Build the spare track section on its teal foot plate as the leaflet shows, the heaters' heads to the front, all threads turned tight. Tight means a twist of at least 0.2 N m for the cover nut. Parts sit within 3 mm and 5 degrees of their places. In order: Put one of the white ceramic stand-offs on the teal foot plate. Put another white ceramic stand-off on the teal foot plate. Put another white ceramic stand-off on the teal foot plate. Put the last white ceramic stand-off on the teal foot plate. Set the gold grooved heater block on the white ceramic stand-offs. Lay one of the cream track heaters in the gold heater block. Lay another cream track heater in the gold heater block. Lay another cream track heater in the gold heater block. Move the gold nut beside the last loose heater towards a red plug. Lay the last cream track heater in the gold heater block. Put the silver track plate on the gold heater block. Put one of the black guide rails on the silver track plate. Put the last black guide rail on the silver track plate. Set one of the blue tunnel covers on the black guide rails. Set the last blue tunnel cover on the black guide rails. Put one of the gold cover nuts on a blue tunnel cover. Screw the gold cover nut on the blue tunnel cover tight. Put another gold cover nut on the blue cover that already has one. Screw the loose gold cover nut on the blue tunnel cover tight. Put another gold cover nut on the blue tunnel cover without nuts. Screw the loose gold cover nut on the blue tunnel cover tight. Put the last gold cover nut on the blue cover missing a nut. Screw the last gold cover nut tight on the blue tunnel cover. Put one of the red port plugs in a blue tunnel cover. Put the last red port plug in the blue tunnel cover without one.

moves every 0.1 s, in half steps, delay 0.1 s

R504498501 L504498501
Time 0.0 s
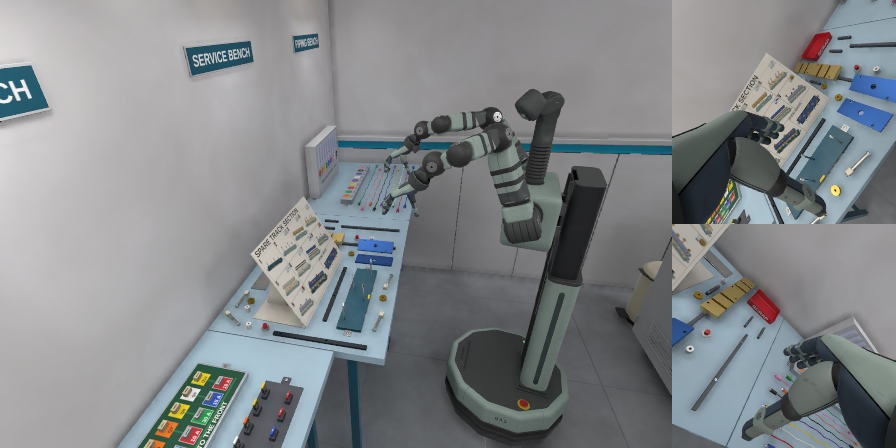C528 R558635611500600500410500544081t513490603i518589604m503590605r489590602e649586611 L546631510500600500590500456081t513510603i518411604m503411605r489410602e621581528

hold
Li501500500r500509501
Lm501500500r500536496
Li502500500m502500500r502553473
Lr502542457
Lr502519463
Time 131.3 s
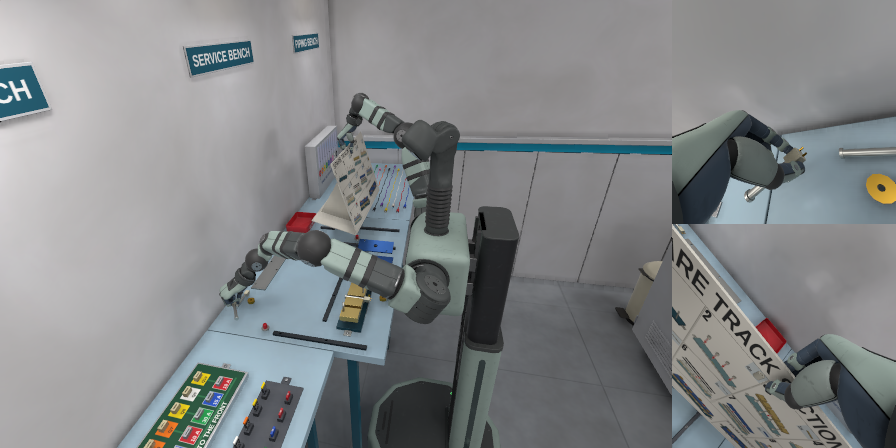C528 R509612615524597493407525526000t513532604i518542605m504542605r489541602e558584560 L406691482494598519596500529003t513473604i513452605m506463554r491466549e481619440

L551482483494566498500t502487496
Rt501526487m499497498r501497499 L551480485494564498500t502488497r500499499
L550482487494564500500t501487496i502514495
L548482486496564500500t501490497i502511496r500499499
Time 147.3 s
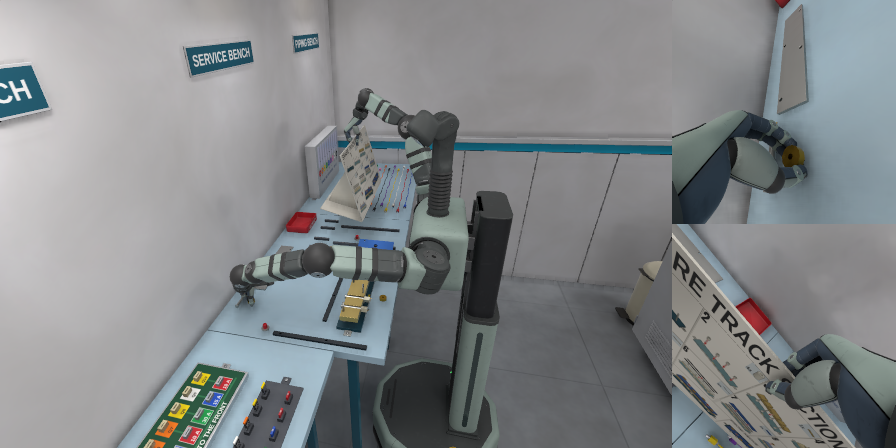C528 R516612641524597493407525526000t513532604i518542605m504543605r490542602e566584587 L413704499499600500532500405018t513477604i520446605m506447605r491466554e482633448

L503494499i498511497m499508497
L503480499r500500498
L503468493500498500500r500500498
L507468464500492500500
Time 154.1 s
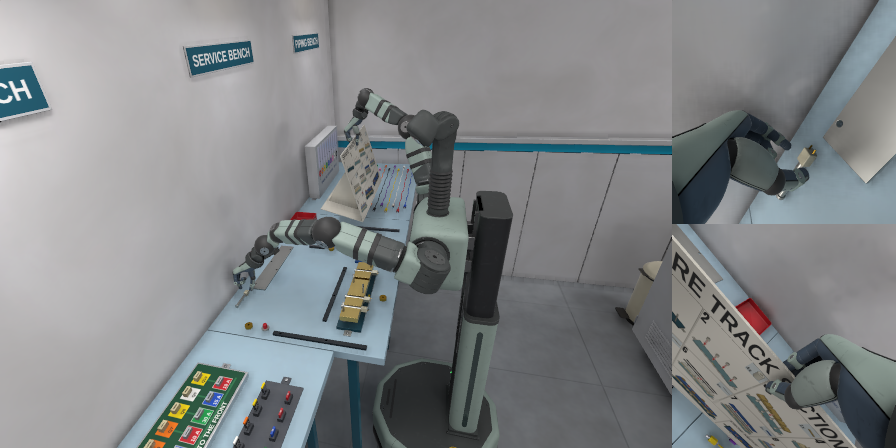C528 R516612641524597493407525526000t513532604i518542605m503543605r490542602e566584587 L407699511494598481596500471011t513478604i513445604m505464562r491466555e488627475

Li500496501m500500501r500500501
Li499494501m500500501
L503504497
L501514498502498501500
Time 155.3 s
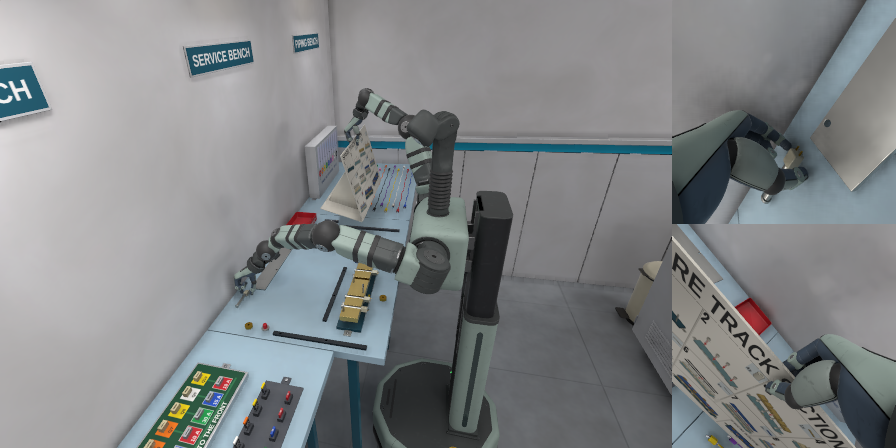C528 R516612642524597493407525526000t513532604i518542605m503543605r489542602e566584587 L406704512493598482596501473015t512480604i513441605m505464562r491466556e487631476

hold
L502500494
Rm500498500r501496498
hold
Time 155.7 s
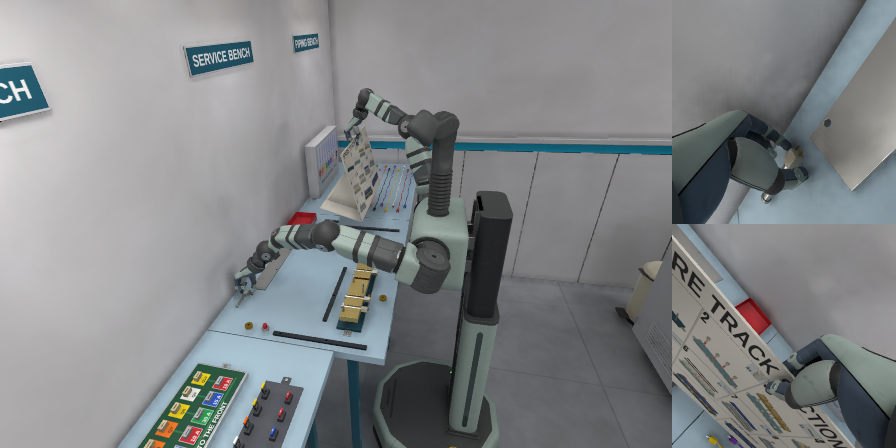C528 R516612642524597493407525526000t513532604i518542605m503543605r489542602e566584587 L406704512493598482596501473015t513480604i513441605m505464562r491466556e487631476

L501500496
Lt500501500
Lt500498500i500501500
Lt500495500i500504500
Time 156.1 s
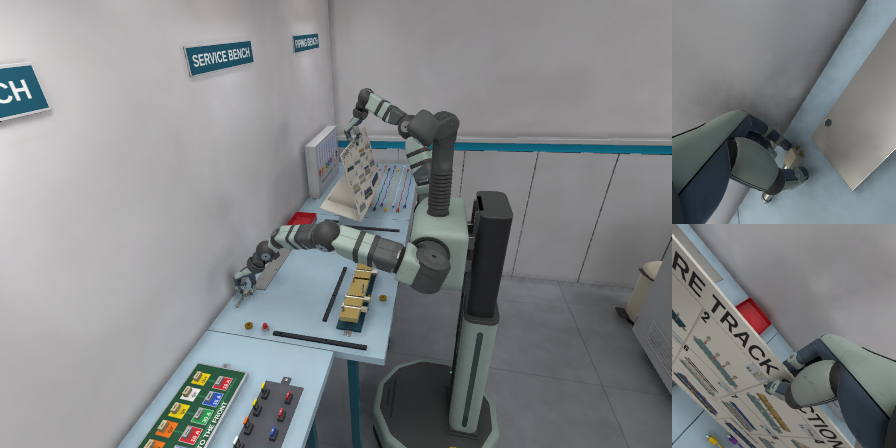C528 R516612642524597493407525526000t513532604i518542605m503543606r490542602e566584587 L406704512494598482596501473015t513480604i513441605m505464562r491466556e487631476

L501498496500500500500i500504500
Lt500495500i500504500
Lt500496500i500505500
Lt500496500
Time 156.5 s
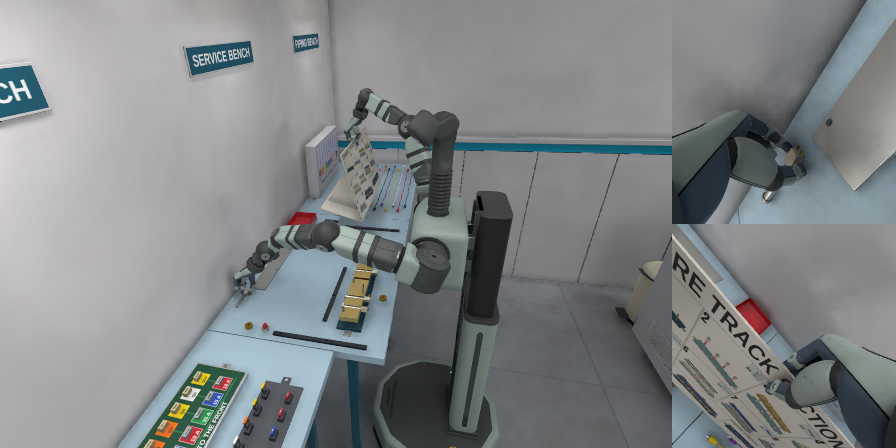C528 R516612642524597493407525526000t513532604i518542605m503543606r490542602e566584587 L406704512494598482596501473009t512476605i513446605m505464562r491466556e487631476

Lt500495500i500505500
Lt500495500i500505500
L503500497t501496499i501504499
Rm501497498r501497499 Lt501489496i502511496m500500498r500500498
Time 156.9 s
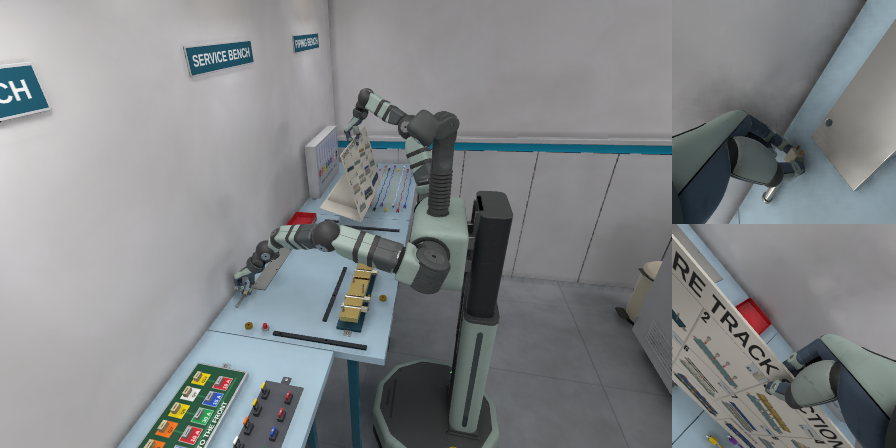C528 R516612642524597493407525526000t513532604i518542605m503543606r490542602e566584587 L406704512494598482596501473004t512473605i513449606m505464562r491466556e487631476

Lt502481492i503518492m500500497
Lt503479491i504519491r500500497
L501496496t503479492i504520491m500500497
L501476496r500500498
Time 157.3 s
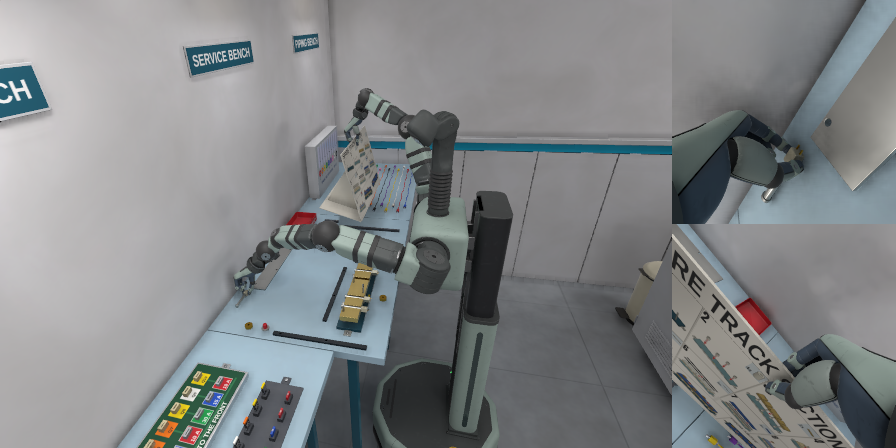C528 R516612642524597493407525526000t513532604i518542605m503543605r490542602e566584587 L406705512494598482596501473002t513471604i513451605m505463560r491466553e487631476

L507454494500504500500m500500497r500500498
L528442487503522499500r500500498e500442449
L554438482505540498500
L570446477508554496500m500500498r500500498
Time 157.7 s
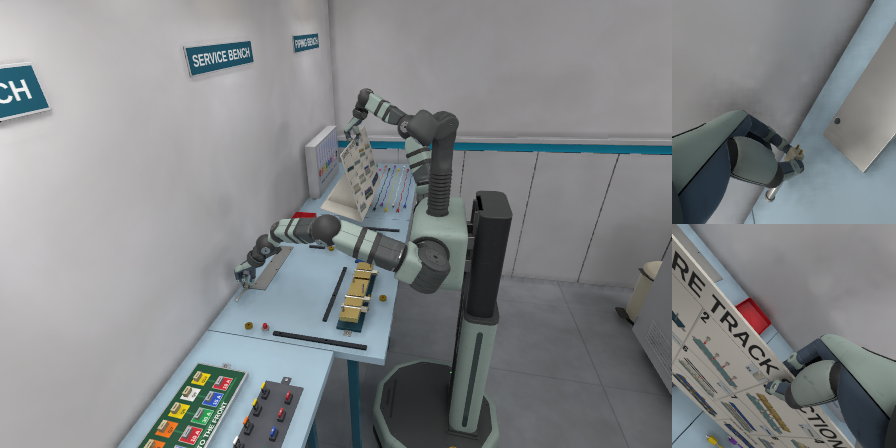C528 R516613642524597493407525526000t513532604i518542605m503543605r490542602e566584587 L410695510492598483593501462002t513471604i513451605m505463557r492466551e488624471

L577462476507562494500
L579470476507564494500
L579470476507564494500m500500498r500499498
L579470476505566491500
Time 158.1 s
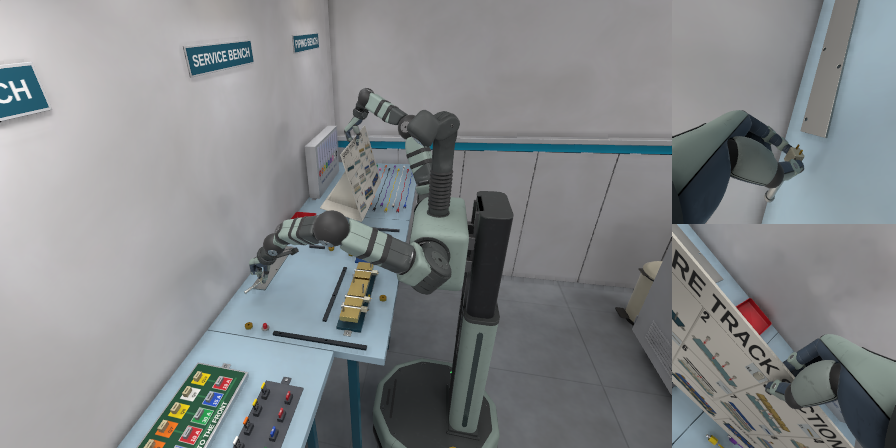C528 R516612641524597493407525526000t513532604i518542605m503543605r490542602e566584587 L427687506489599492566501425002t513471604i513451605m505463555r492466549e492609448

L578470474504566491500
L578470474504564491500
L577470476504564491500m500499499r500499499e517496455
L577470476501564492500e515496467
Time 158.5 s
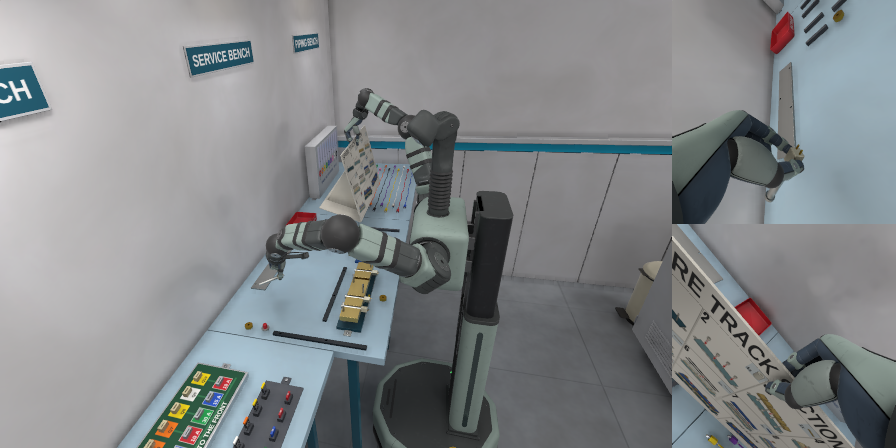C528 R516612641524597493407525526000t513532604i518542605m503543605r490542602e566584587 L446679501494600500517501402002t513471604i513451605m505463553r491465547e498604430

L576470475499564491500
L566474478499556491500
L551480483498542493500
L529488490500524496500
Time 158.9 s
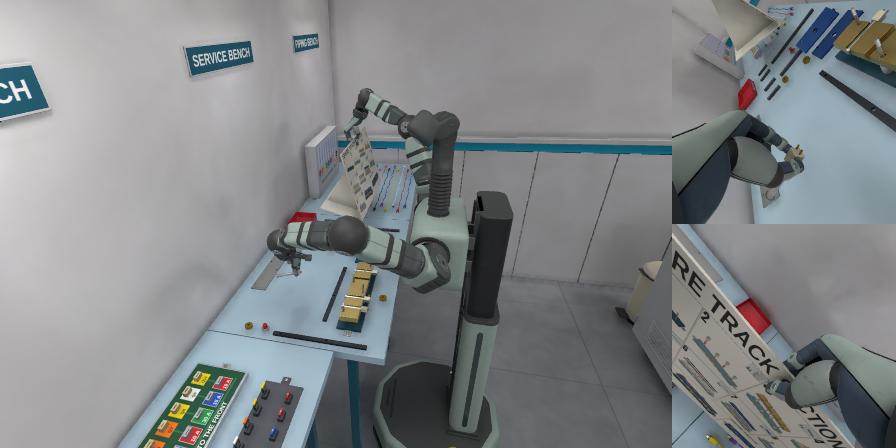C528 R516612641524597493407525526000t513532604i518542605m503543605r490542602e566584587 L459674497498600501480501402002t513471604i513451605m506462553r491464546e502602426

L510496495
hold
hold
hold
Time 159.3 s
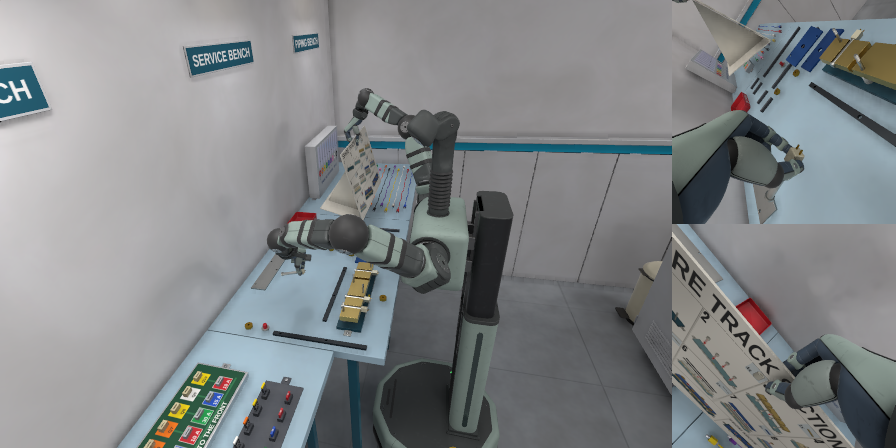C528 R516612641524597493407525526000t513532604i518542605m503543605r490542602e566584587 L461674496500600501473501404002t513471604i513451605m506462553r491464546e502601426

B499495500
B498486500
B496475500
B495466500
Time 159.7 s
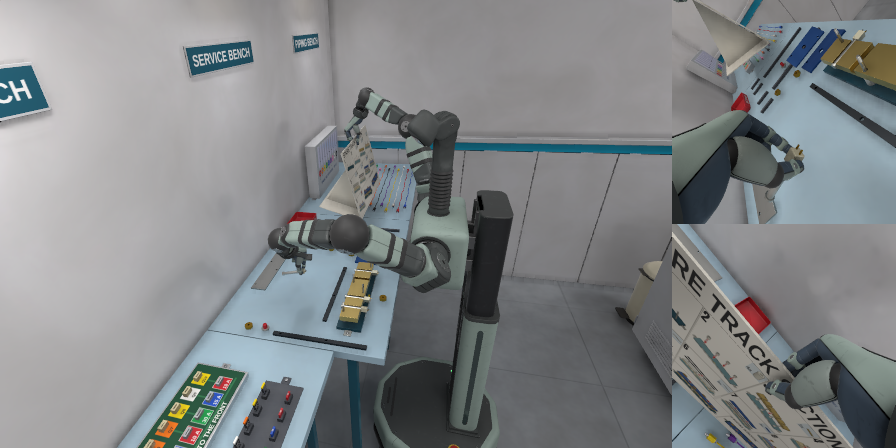C528 R518612645524597494407525526000t513532604i518542605m503543605r490542602e568584593 L463674500500600501473501404002t513471604i513451605m506462553r491464546e505601432

B493458500
B492451499
B491445499
L503498499499500502500 B491441500
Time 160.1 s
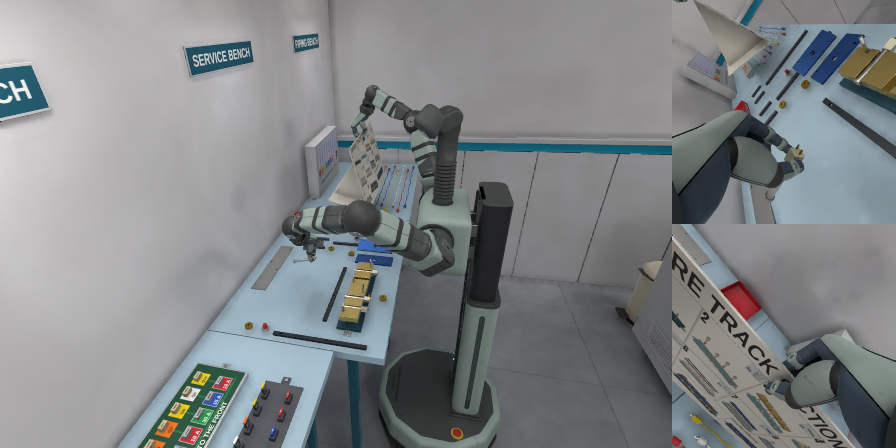C528 R527612666524597493407525526000t513532604i518542605m503543605r490542602e577584612 L472674521500600501473501404002t513471604i513451605m506462553r491464546e513601451

B490438500
B490438500
B490439500
B490441500
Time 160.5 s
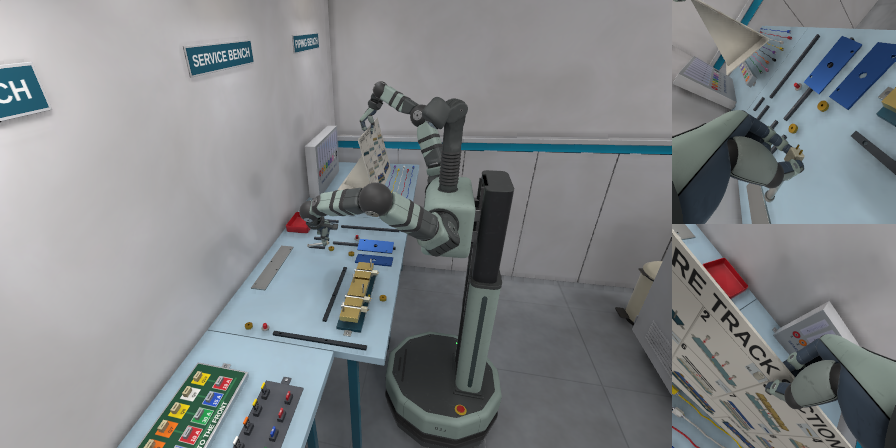C528 R539612692524597493407525526000t513532604i518542605m503543605r490542602e588584637 L484673546499600500473500404002t513471604i513451605m506462553r491464546e525601476

B491445499
B492451499
B493458500
B495466500
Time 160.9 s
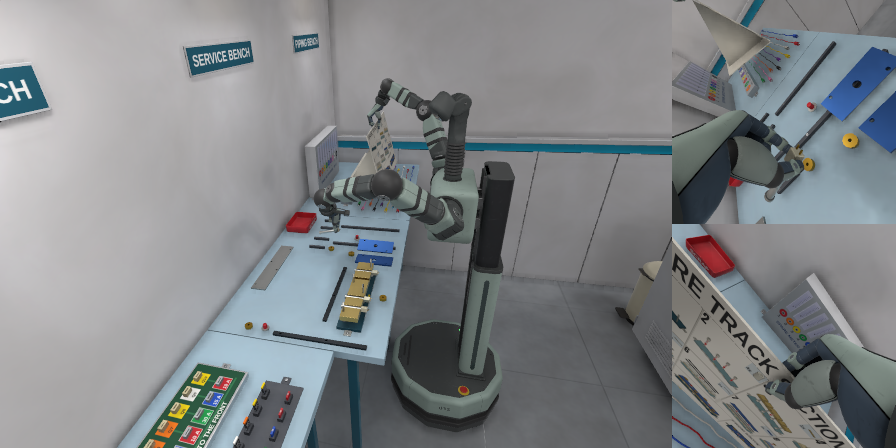C528 R548613711524597493407525526000t513532604i518542605m503542605r490542602e596584653 L492673565499600500473500404002t513471604i513451605m506462553r491464546e532601493

B496475500
B497485500
hold
hold
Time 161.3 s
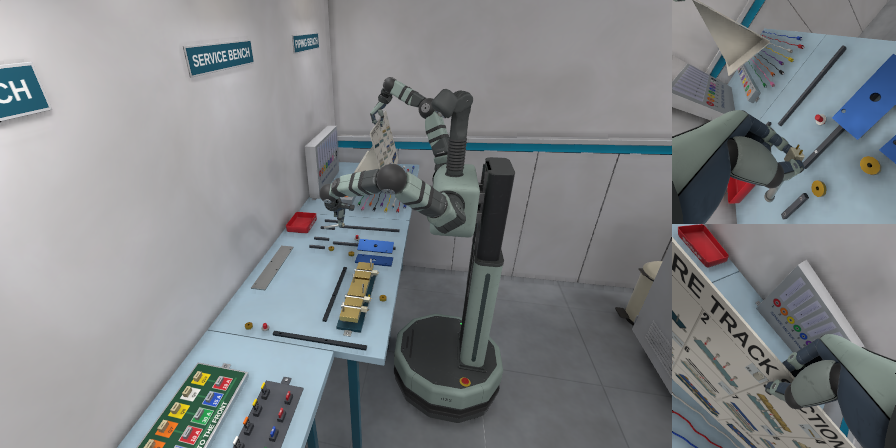C528 R552613719524597493407525526000t513532604i518542605m503542605r490542602e601584664 L496674574499600500473500404002t513471604i513451605m506462553r491464546e537601503

hold
hold
hold
hold
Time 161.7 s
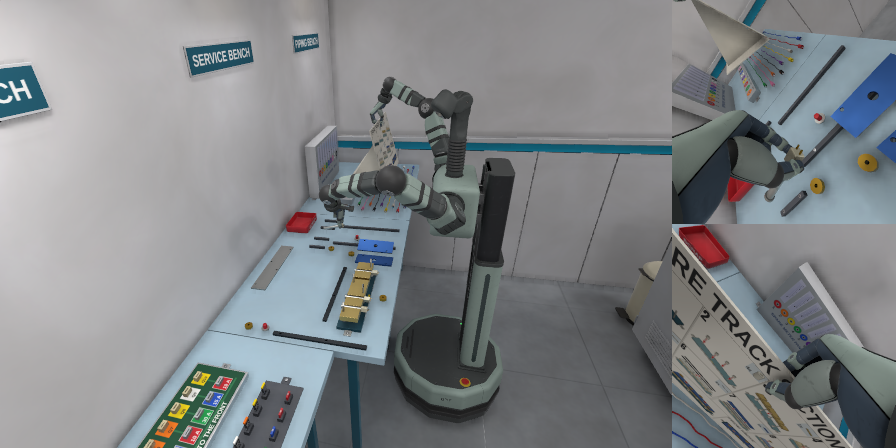C528 R551612718524597493407525526000t513532604i518542605m503543605r490542602e601584664 L496674573499600501473500404002t513471604i513451605m506462553r491464546e537601503

hold
hold
hold
L501480496
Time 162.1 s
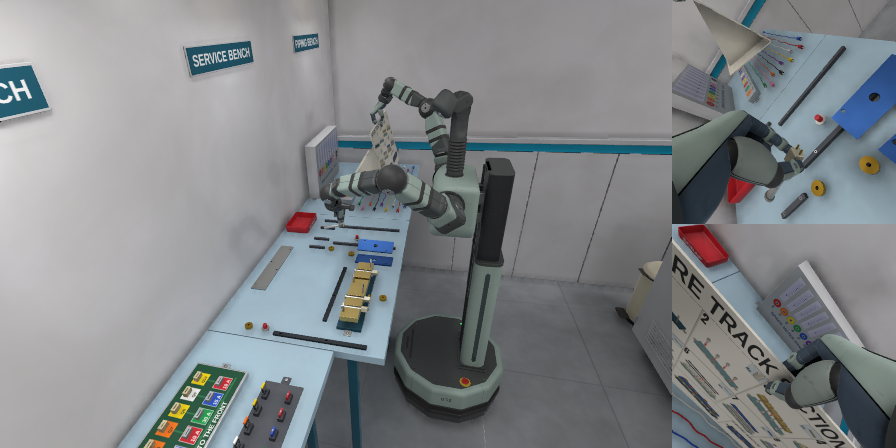C528 R552612719524597493407525526000t513532604i518542605m503542605r490542602e601584664 L496674573499600500473500404002t513471604i513451605m506462553r491464546e537601504

L505460493
L516462470501500503500
L525478439502500507500
L536504411503500510500
